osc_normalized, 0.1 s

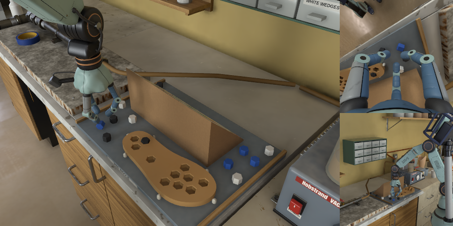R 415 58 71, 0 0 -100, 95 30 0, 26, tips 0 -24 145, 17 10 144, -17 10 144. Base. Camera 17 -454 554, 64 46 -62, 57 -82 -2

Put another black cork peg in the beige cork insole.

[0.003, 0.004, -0.003, -0.001, 0.001, -0.079, 0.47, 0.000, 0.000, 0.000, 0.000, 0.000, 0.000, 0.000, 0.000, 0.000, 0.000, 0.000, 0.000]
